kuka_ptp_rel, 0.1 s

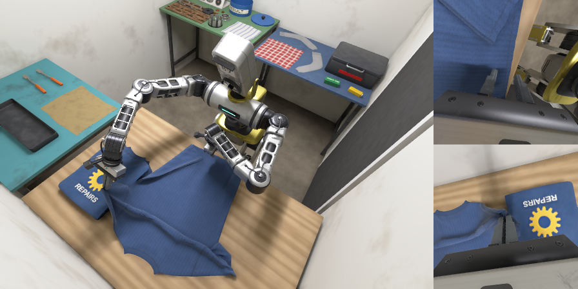R joints 109 25 -110 58 94 -67 33, 673 -216 971, 47 -4 -88, -1 -100 4, 4. L joints 86 15 -88 127 98 -88 25, 210 4 859, -19 0 -98, -98 -3 19, 37. Torso joints 315. Base. Camera 819 323 1841, -53 -27 -80, -55 83 8

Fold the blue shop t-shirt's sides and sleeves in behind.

R: GRIP(3.8)
L: PTP_REL {A1 -0.21, A2 -1.56, A3 -1.18, A4 0.10, A5 -2.01, A6 0.45, A7 2.22}
